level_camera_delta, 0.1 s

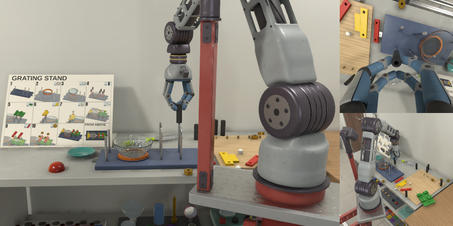R 29 258 1245, 0 100 0, -95 0 -31, 12, tips 19 -14 146, 18 15 146, -18 5 143, -18 -5 143. Base. Camera 1281, 0 22 97, 100 0 0

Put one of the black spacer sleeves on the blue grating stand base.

R501505500500500500488t500520490i500471485m500481489r500519489 B500500500
